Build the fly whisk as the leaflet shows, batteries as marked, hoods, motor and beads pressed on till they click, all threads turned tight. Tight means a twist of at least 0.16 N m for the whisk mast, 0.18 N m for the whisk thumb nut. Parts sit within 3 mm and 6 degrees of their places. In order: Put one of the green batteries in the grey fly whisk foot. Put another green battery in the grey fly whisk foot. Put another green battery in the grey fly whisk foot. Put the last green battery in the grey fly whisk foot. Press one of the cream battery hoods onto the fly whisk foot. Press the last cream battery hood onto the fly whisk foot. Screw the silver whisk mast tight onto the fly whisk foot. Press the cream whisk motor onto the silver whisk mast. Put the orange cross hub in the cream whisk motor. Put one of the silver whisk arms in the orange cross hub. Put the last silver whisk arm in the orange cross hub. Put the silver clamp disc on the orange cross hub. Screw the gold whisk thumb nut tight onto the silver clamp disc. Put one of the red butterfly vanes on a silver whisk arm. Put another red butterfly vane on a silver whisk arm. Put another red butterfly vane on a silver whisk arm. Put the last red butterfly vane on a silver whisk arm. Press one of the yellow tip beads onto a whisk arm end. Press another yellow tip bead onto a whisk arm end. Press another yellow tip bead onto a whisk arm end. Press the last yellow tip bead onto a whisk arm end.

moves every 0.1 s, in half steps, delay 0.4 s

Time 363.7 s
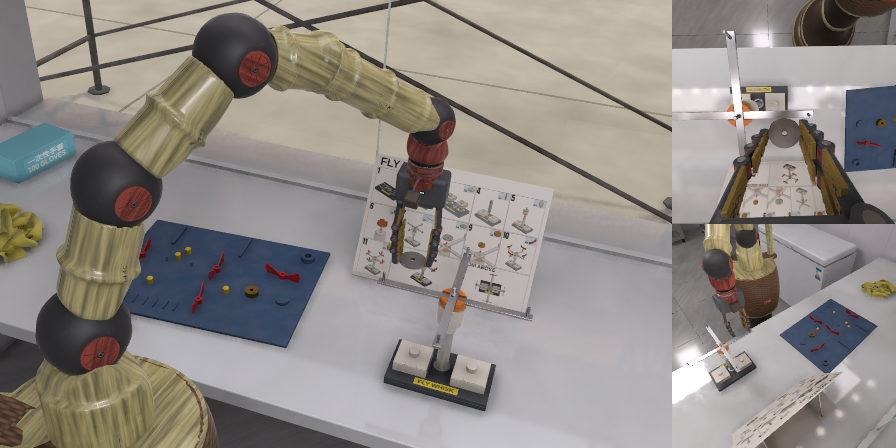C533 R551706535499600500405499531049e472590480

R506514493499500498500
R497506497
R496502499
hold
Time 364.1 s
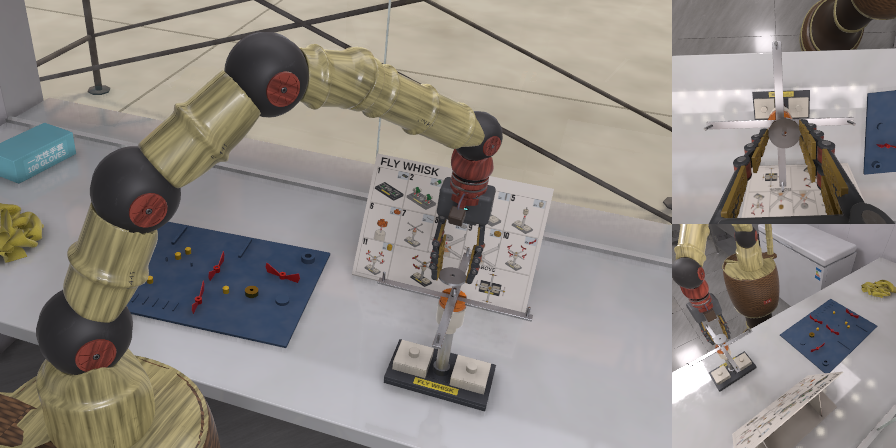C533 R567708525499600501405499532049e482595478

hold
hold
hold
hold
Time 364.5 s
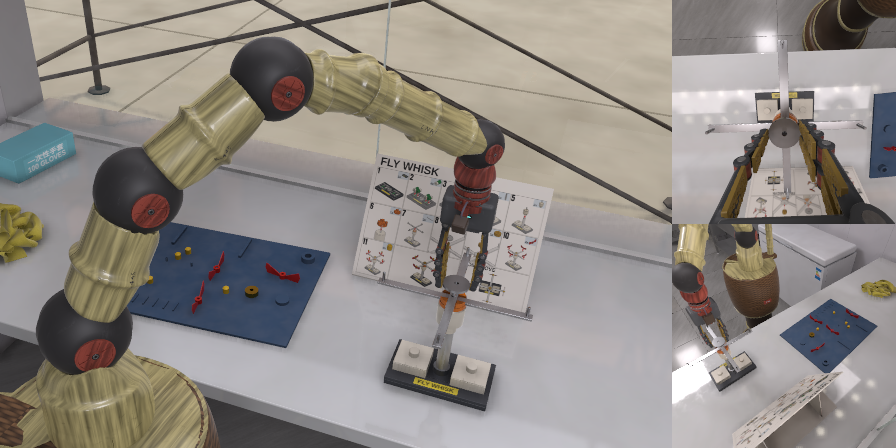C533 R568711524500600500405500532049e483596478

R494496501
R492496500
hold
hold
hold
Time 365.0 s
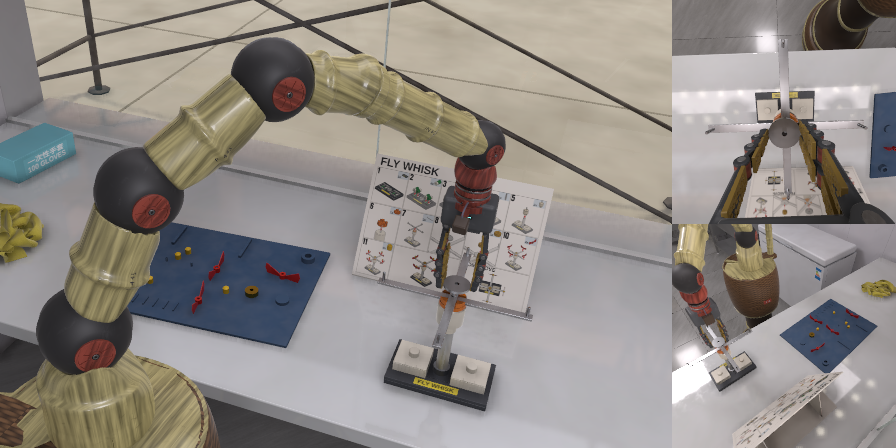C533 R569711524500600500405500532049e483596478

R498502500
R498510500
R496512499
R496508499
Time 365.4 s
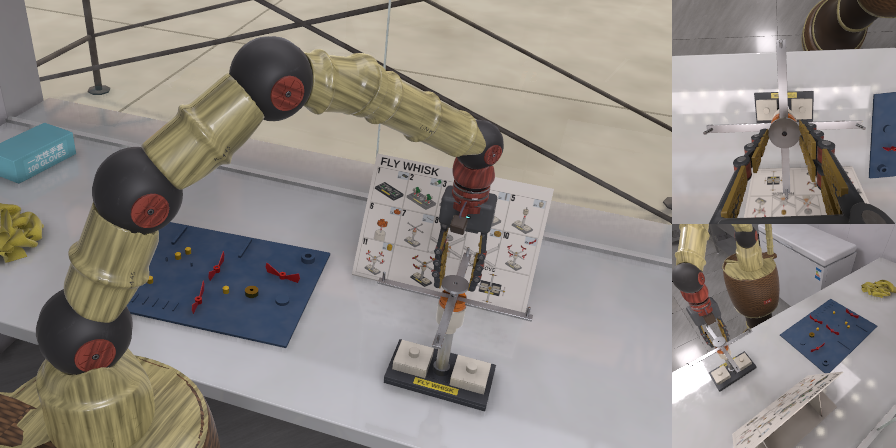C533 R568711524500600500405500532049e483596478

hold
hold
hold
R498506500
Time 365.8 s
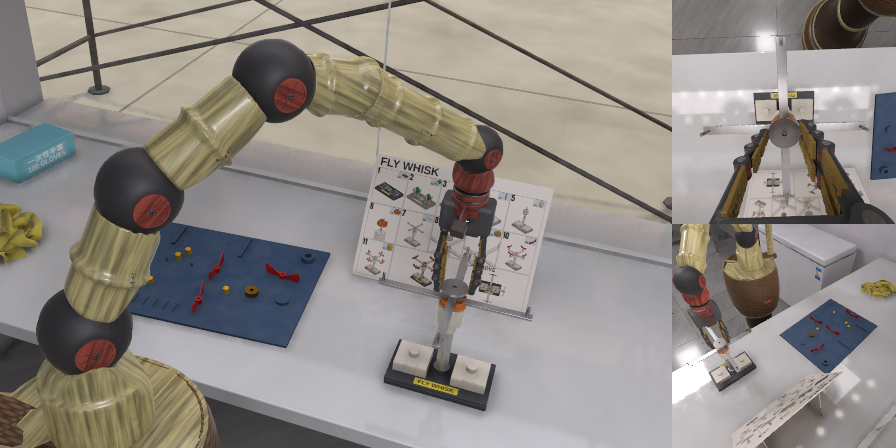C533 R568714524500600500405500532049e484597479

R498516500
R498518500
R498510500
R496502499
hold
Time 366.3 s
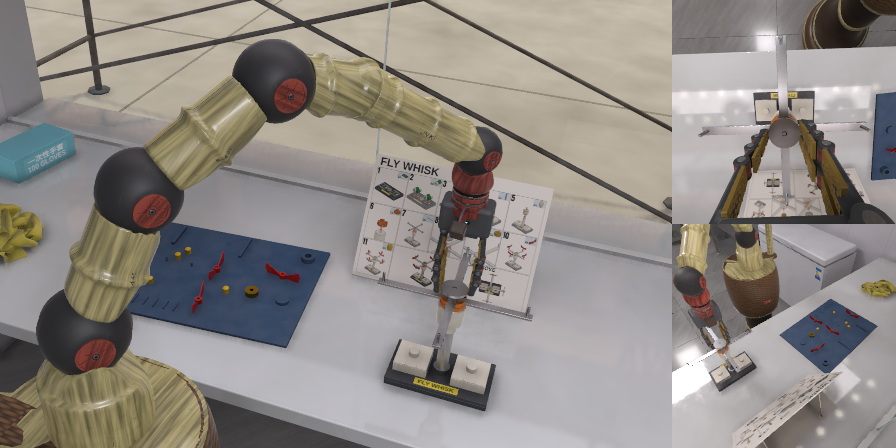C533 R568714524500600500405500532049e484597479

hold
hold
R499498498500500500512
hold
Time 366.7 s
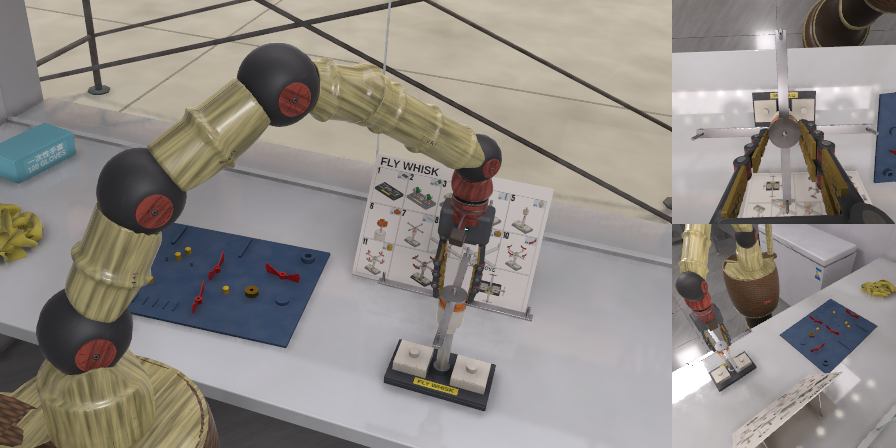C533 R568718524500600500405500532049e485598480

hold
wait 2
R496496499
hold
hold
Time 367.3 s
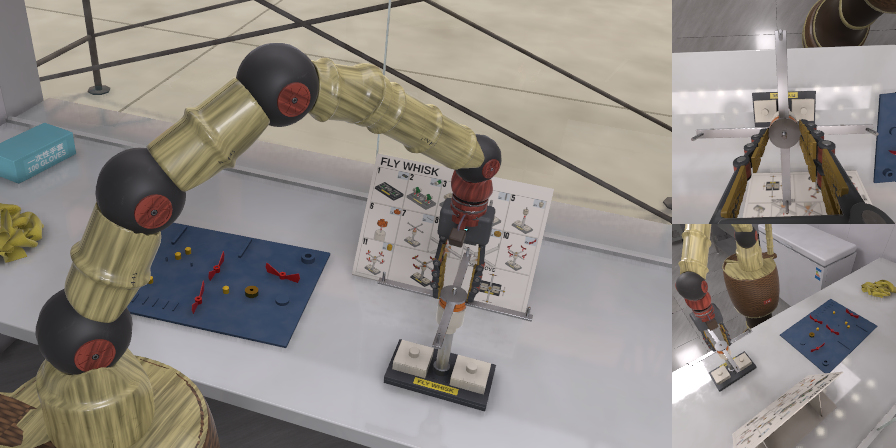C533 R568718524500600500405500532051e485599480

hold
hold
hold
hold
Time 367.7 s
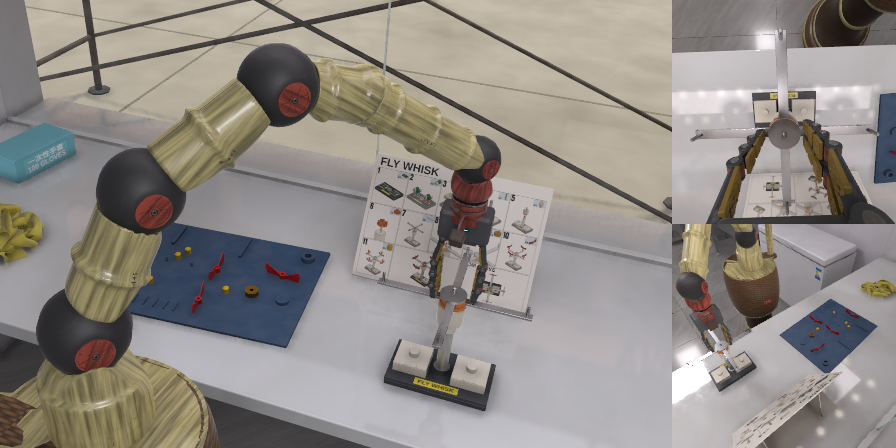C533 R568718524500600500405500532061e485598480

R499496498
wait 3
R496472499
R491448502500500500482
R467434517
R439442530
R417464544
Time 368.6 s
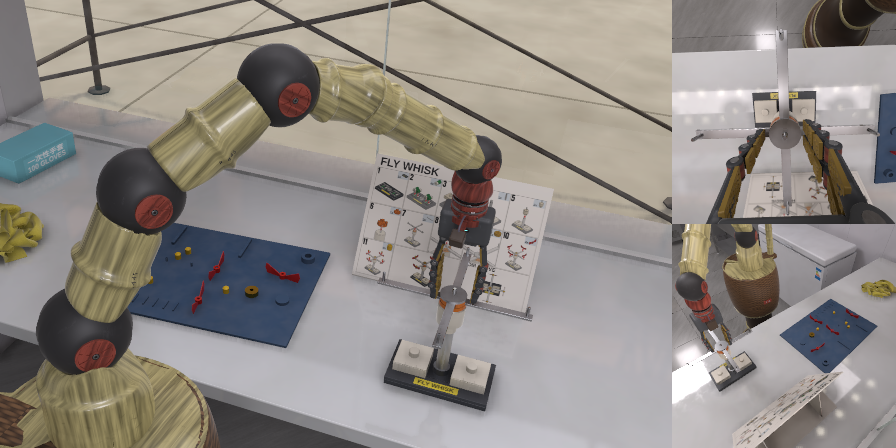C533 R568718524500600500405500532061e485599479

R408490549500498502500
R405514551
R407522551
R405528551501498502500
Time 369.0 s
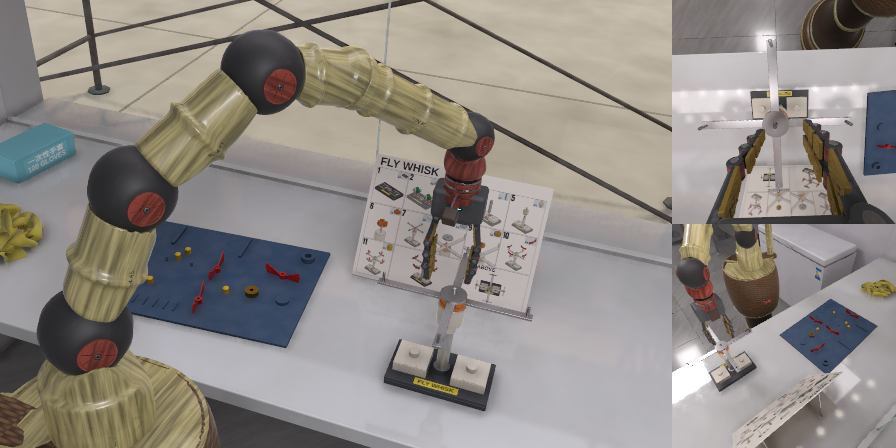C533 R562707528501600500405501532061e478593479

R407528551502496500500
R405530551
R405530551
R407530551
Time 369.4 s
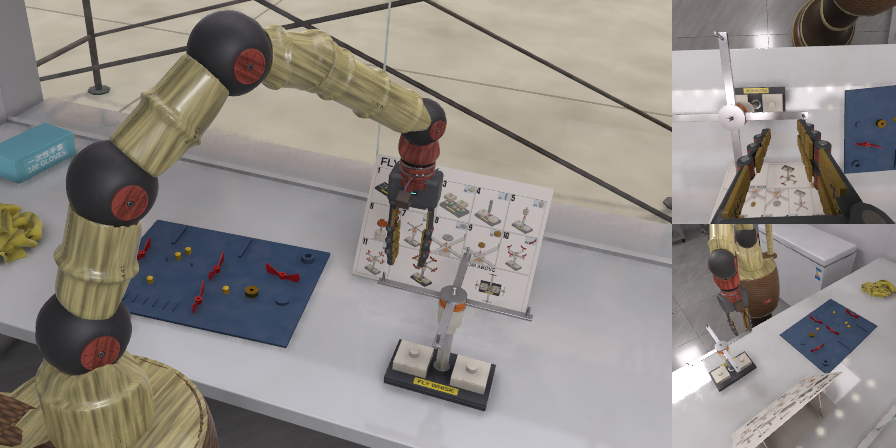C533 R543709538500600499405500531043e468589482

R408530549501498502500
R408528549
R407528551502498500500
R407530551
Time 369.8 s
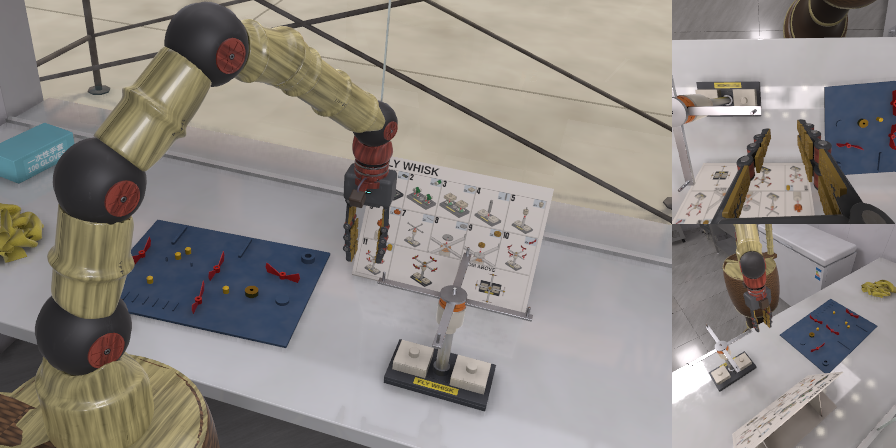C533 R524716550501600500405501530043e461588486

R408532549502496500500
R410532550
R410534550
R414542549501498502500
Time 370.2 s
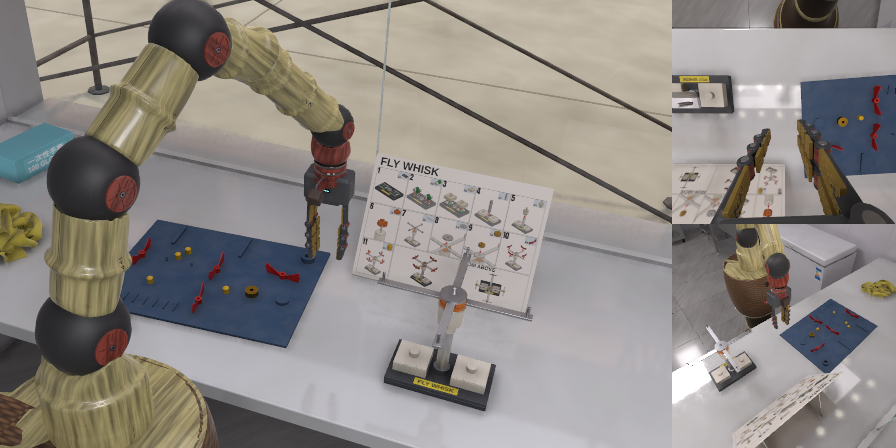C533 R505722561500600500404501529043e454589492

R419550546
R426564542
R436574536
R453582525
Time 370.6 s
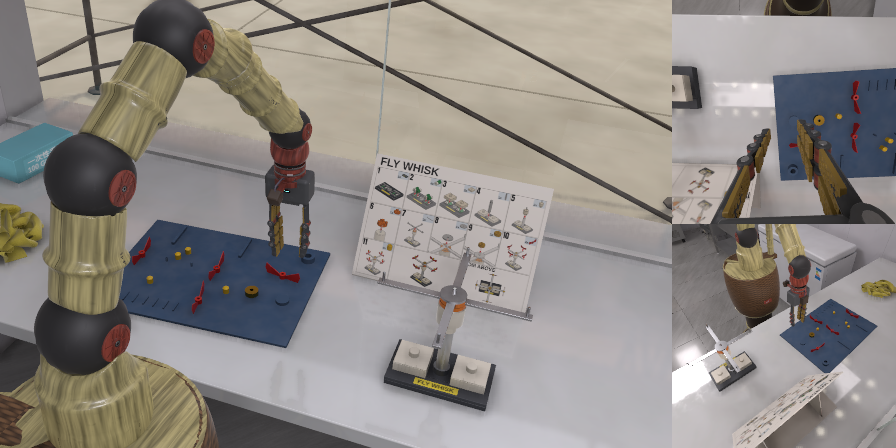C533 R485730572501600500404501527043e448592499

R469580517502498500500
R484564508
R495544503
R500522498
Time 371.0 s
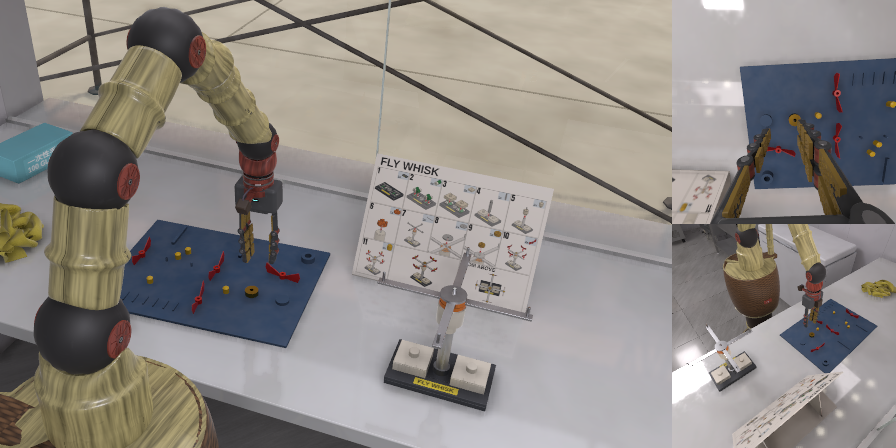C533 R469743581501600499404501526043e443599510

R503510497
hold
hold
hold
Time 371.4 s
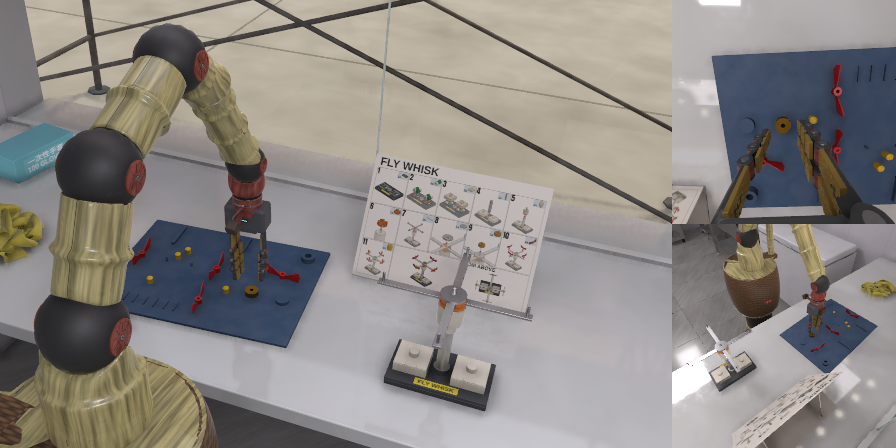C533 R464758584501600500403501526043e443607518

hold
hold
R503498497
hold
R503496497
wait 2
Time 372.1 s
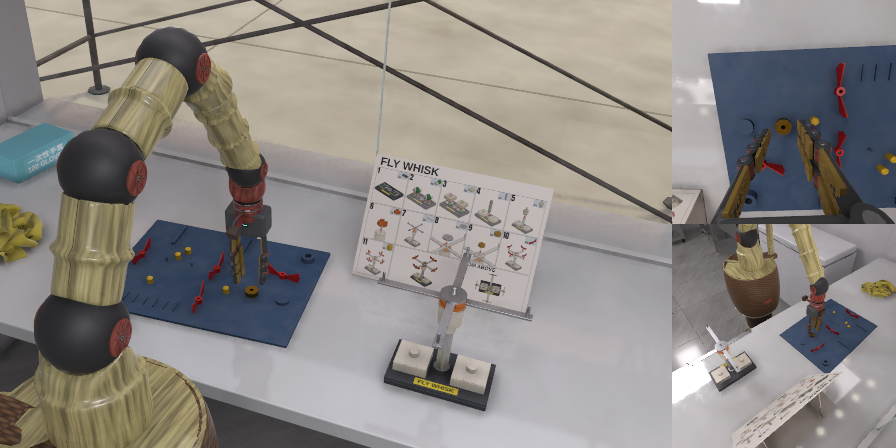C533 R464759584500600500403500526043e444608519

R500518498
R500538498
R500544498
R502532500
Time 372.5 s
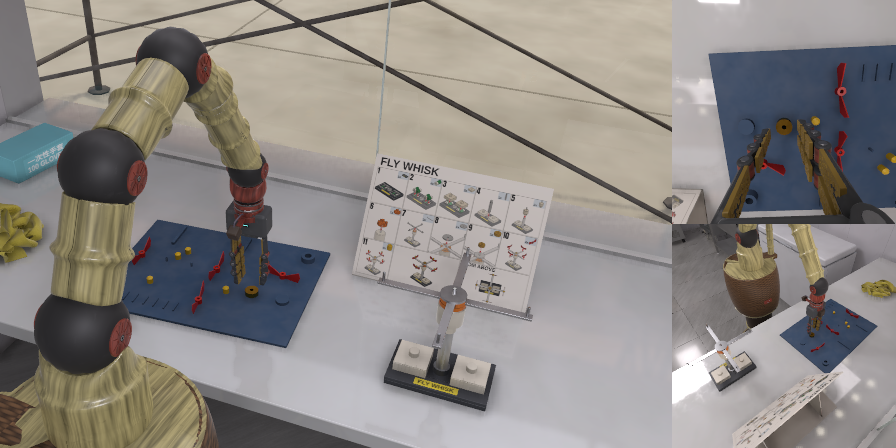C533 R465759584500600500403500526043e444608518

R501518496
R501508496
hold
hold
